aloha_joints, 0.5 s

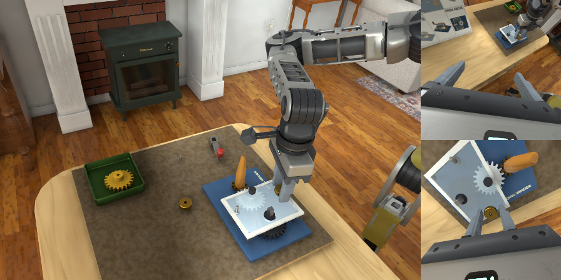R joints 50 61 -52 113 -106 98 80, 395 -287 69, 0 0 -100, -58 -82 0, 36. L joints 48 42 -26 142 -105 89 17, 354 79 256, 41 -62 -67, -85 -52 -4, 110. Torso joints 460. Base. Camera 854 -58 601, -55 -53 -64, -72 69 4
[0.845, 0.730, -0.452, 2.482, -1.832, 1.552, 0.304, 1.00, 0.873, 1.064, -0.915, 1.978, -1.856, 1.716, 1.399, 0.32, 0.460, 0.000, 0.000, 0.000]

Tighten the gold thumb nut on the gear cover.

[0.845, 0.730, -0.452, 2.482, -1.832, 1.552, 0.304, 1.00, 0.923, 1.081, -0.979, 1.982, -1.837, 1.688, 0.354, 0.32, 0.461, 0.000, 0.000, 0.000]
